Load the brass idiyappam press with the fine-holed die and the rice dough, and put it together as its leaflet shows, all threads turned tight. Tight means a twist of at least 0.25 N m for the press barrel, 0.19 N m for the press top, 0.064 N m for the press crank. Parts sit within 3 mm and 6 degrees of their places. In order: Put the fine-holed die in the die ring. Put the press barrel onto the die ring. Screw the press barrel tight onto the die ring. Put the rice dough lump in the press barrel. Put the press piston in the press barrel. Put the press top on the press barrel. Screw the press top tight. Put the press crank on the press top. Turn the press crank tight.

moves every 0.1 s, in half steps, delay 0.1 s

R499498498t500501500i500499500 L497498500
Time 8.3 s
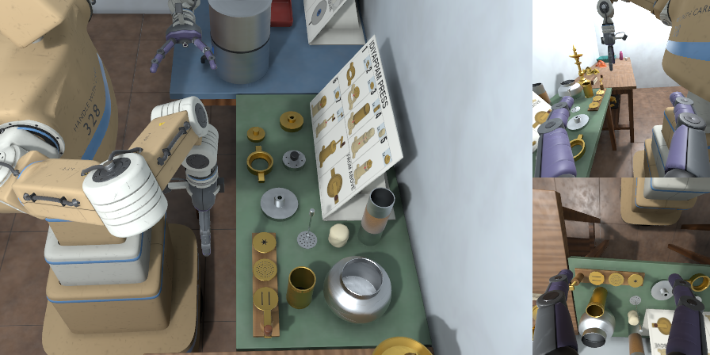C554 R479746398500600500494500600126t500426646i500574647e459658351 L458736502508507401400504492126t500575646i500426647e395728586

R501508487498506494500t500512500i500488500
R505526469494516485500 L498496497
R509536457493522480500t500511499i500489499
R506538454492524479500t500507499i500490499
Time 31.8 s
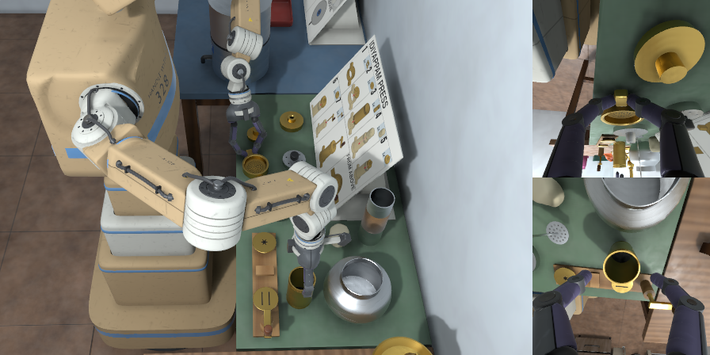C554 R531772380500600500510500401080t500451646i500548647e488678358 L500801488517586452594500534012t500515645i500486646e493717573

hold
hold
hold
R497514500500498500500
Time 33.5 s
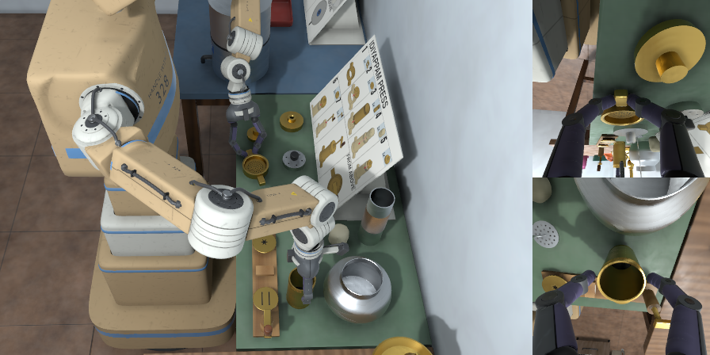C554 R532782380500600500511500401061t500461646i500539647e489685358 L500801488517586452594500534012t500515645i500486646e493717573

Rt500502499i500495499
Rt500508498i500487497
Rt500515497i500477495
Rt500518496i500473493
hold
Rt500519496i500473493
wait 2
R493476505
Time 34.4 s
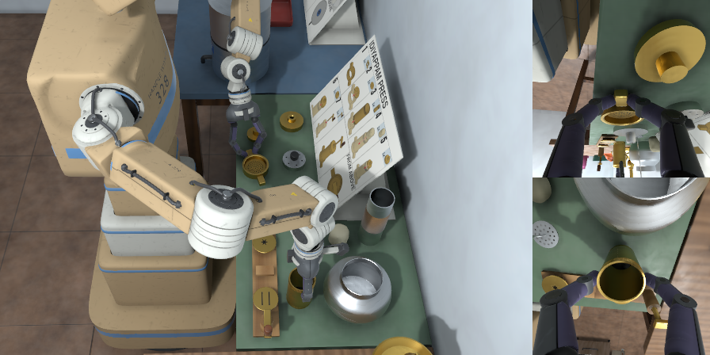C554 R532782380500600500511500401053t500465646i500535646e489685358 L500801488517586452594500534012t500515645i500486646e493717573

R489454513
R486444525500494500500
R479442540498486501500
R474454563498478501500
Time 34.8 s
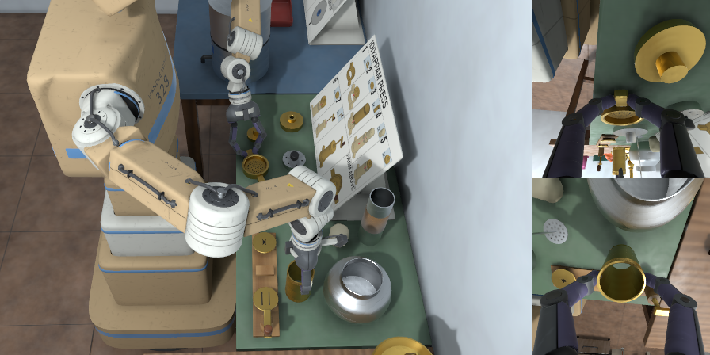C554 R529773384500600500514500401053t500465646i500535646e488679358 L500801488517586452594500534012t500515645i500486646e493717573

R472470584500468500500
R469484598500462500500
R469490601500460503500
R467494602501460502500
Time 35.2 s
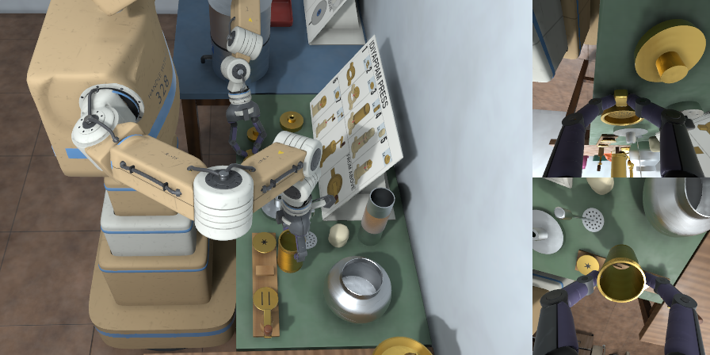C554 R524768403501600500539499408053t500465646i500535646e494676367 L500801488517586452594500534012t500515645i500486646e493717573

R467494602501460502500
R468494604500458500500e535490583
R468494604500458500500e530490584
R468494604501458502500e526494587
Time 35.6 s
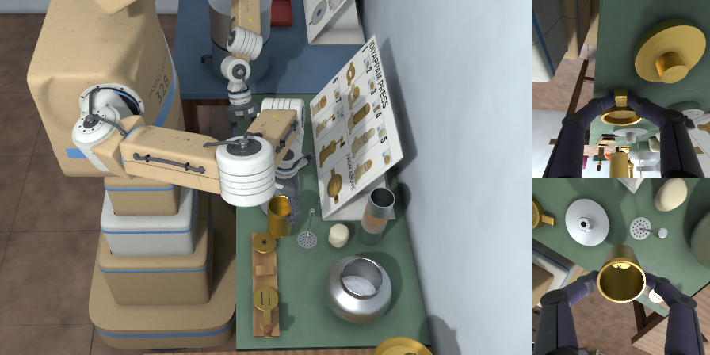C554 R518768426500600499565499424053t500465646i500535646e502674384 L500801488517586452594500534012t500515645i500486646e493717573

R467496602501460502500e520498589
R468496604503460500500e513498594
R469494601502460499500
R468494599502460499500
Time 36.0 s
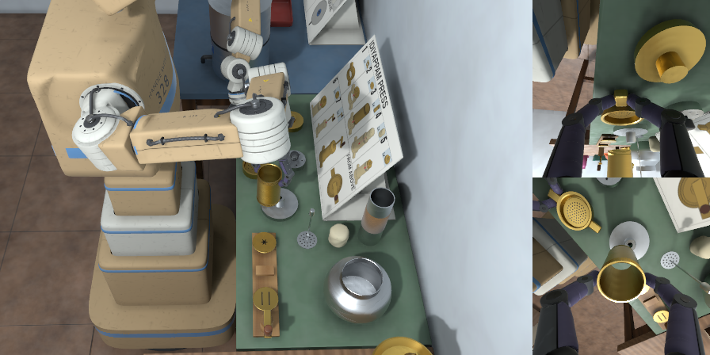C554 R512768449500600500586500448053t500465646i500535646e505673404 L500801488517586452594500533012t500515645i500486646e493717573

R469494601501460502500
R471498597500460500500
R475504582502466499500
R481514556502478499500
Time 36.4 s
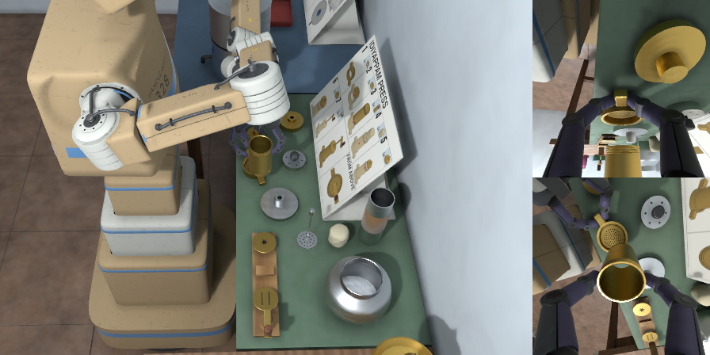C554 R507768468499600499596500473053t500465646i500535646e504674421 L500801488517586452594500533012t500515645i500486646e493717573

R489524525502490499500
R495516506
R499504498
hold
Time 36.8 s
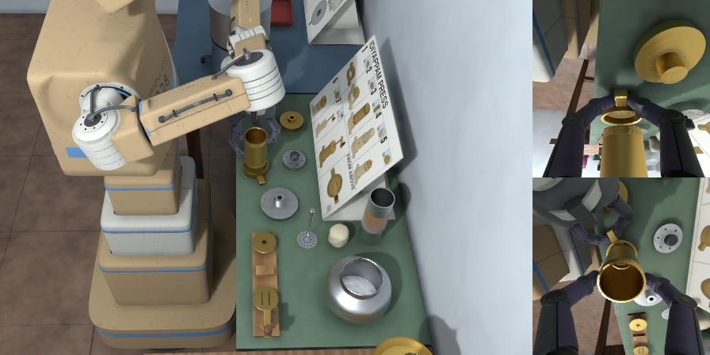C554 R504772476500600499599500484053t500465646i500535646e502677429 L500801488517586452594500533012t500515645i500486646e493717573

hold
hold
hold
R498496497
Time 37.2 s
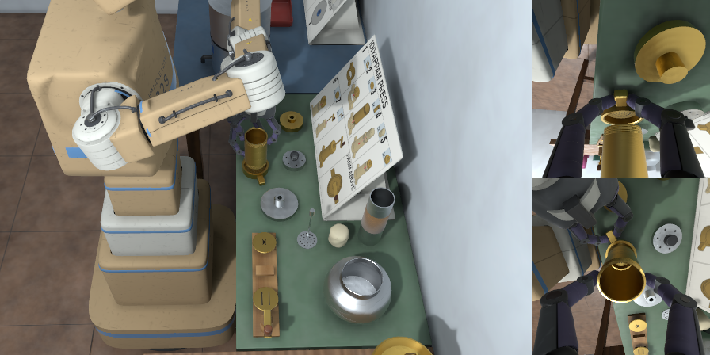C554 R504772476500600500599500484053t500465646i500535646e502677429 L500801488517586452594500533012t500515645i500486646e493717573

R497496495
hold
hold
hold
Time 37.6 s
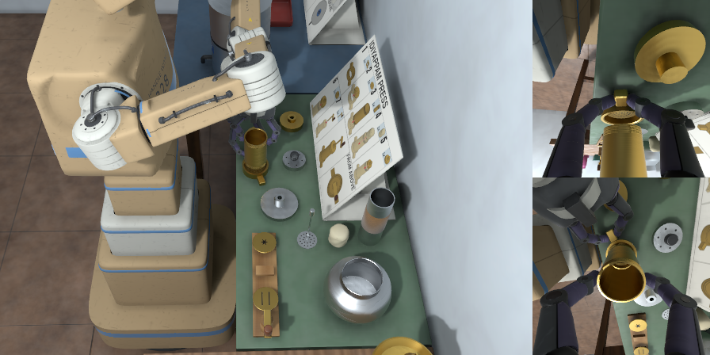C554 R504773476500600500599500484053t500465646i500535646e503677428 L500801488517586452594500533012t500515645i500486646e493717573

R499508498
R498520501
R498520501500498500500
R499512498
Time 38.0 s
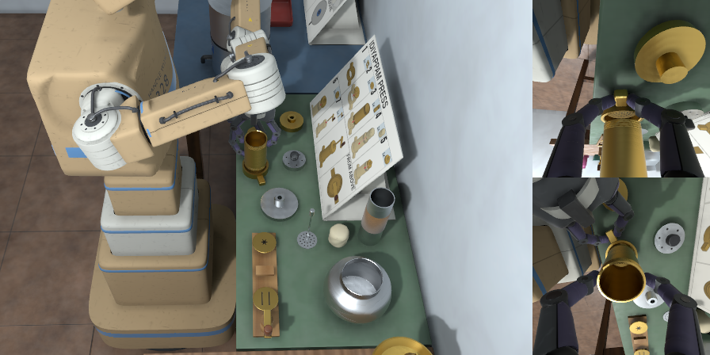C554 R504775476500600500599500483053t500465646i500535646e503679429 L500801488517586452594500533012t500515645i500486646e493717573

R499510498
R499510498
hold
R497498500
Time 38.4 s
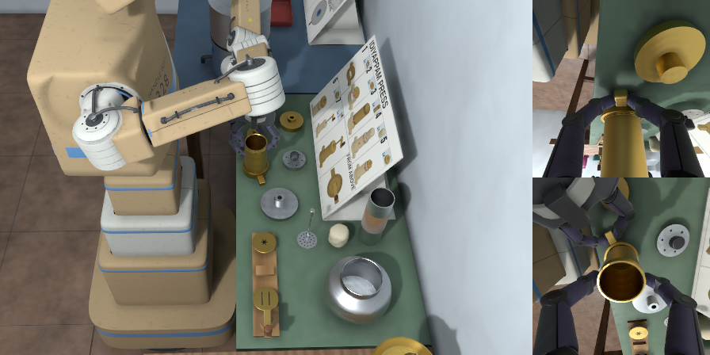C554 R504779476500600500599500484053t500465646i500535646e503681430 L500801488517586452594500533012t500515645i500486646e493717573

hold
hold
R497498500500528500500
R497498500500558500500
R500498500502580499500
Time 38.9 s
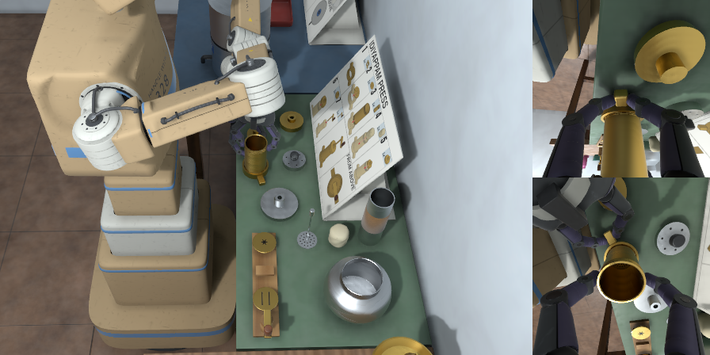C554 R504779476500600500595500470053t500465646i500535646e503683429 L500801488517586452594500533012t500515645i500486646e493717573

R500498500502598499500
R498498501500606500500
R500498500500608500500e500510500
R499498498500606500500e498498501
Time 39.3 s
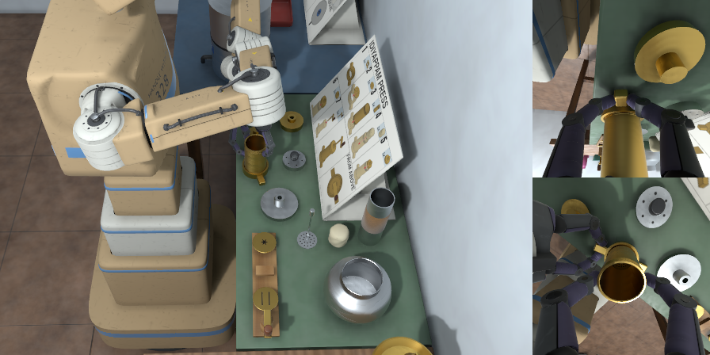C554 R505779476499600500551500414053t500466646i500535646e504686428 L500801488517586452594500533012t500515645i500486646e493717573

R499498498500606500500e498498501
R499498498500606500500e500504500 Le500500500
R499498498500608500500e498500501
R500498500500608500500
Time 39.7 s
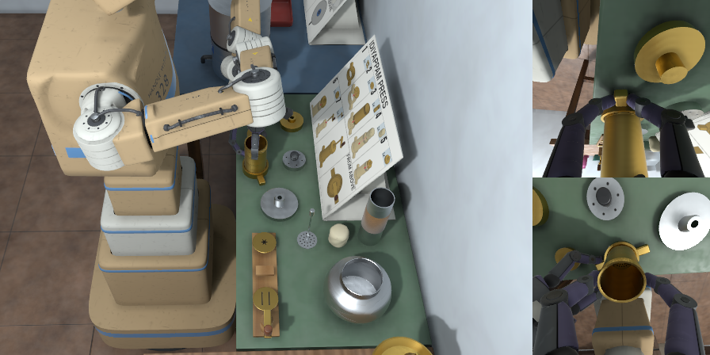C554 R505779476499600500483500402053t500466646i500535646e504686428 L500801488517586452594500533012t500515645i500486646e493717573

R499498498500606500500e500504500 Le500500497
R499498498500606500500e500500500 Le503500500
R499498498500604500500e498500501 Le502502499
R499498498500606500500e500502500 Le500502500
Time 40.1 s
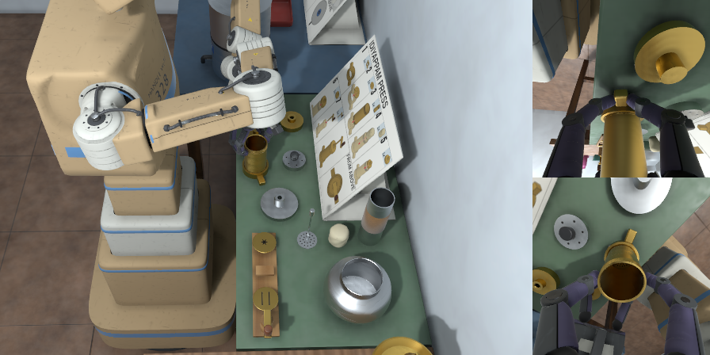C554 R505779476499600500411500454053t500466646i500535646e504686428 L500801488517586452594500533012t500515645i500486646e493717573

R499498498500606500500e498498501
R497498500500604500500e500498503 Le500502500
R497498500500606500500e500502500
R499498498500606500500e498502501
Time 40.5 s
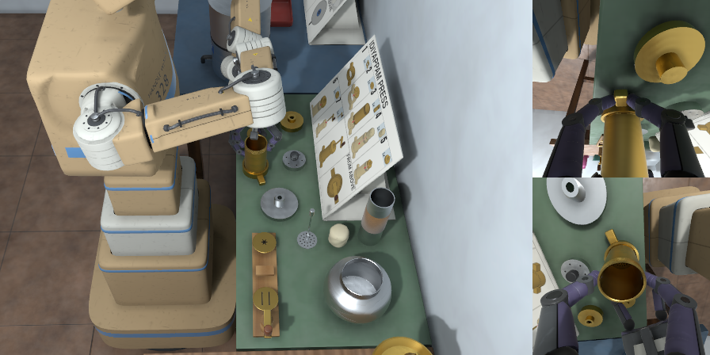C554 R505779476500600500405500532053t500466646i500535646e504686427 L500801488517586452594500534012t500515645i500486646e493718573

R499498498500608500500e500502500
R497498500500606500500e500502500 Le499502498
R497498500500608500500e500502500 Le500500500
R497498500500606500500e500500500 Le500500500
